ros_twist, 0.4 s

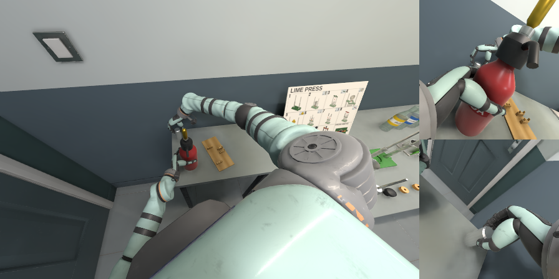R 572 -202 68, 0 0 -100, 44 90 0, 23, tips 13 17 104, 18 53 106, 4 52 106. L 385 -178 96, -1 -96 -27, -100 1 0, 73, tips 12 -2 106, 19 -88 102, 5 -87 106. Base. Head -36 52. Camera 78 -46 668, 46 -37 -81, -59 -81 3

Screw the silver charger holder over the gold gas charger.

right_twist: {linear: {x: -0.010, y: 0.002, z: 0.149}, angular: {x: 0.00, y: 0.00, z: -0.02}}
right_gripper: {position: 0.008}
right_thumb: {thumb_x: 0.002, thumb_y: 0.008, thumb_z: -0.004}
right_index: {index_x: -0.001, index_y: -0.006, index_z: -0.003}
right_middle: {middle_x: -0.001, middle_y: -0.003, middle_z: -0.002}
left_twist: {linear: {x: 0.001, y: 0.000, z: -0.012}, angular: {x: 0.00, y: 0.00, z: 0.00}}
left_gripper: {position: 0.057}
left_thumb: {thumb_x: 0.000, thumb_y: 0.000, thumb_z: 0.000}
left_index: {index_x: 0.000, index_y: 0.000, index_z: 0.000}
left_middle: {middle_x: 0.000, middle_y: 0.000, middle_z: 0.000}
cmd_vel: {linear: {x: 0.000, y: 0.000}, angular: {z: 0.000}}
head: {pan: 0.00, tilt: 0.00}
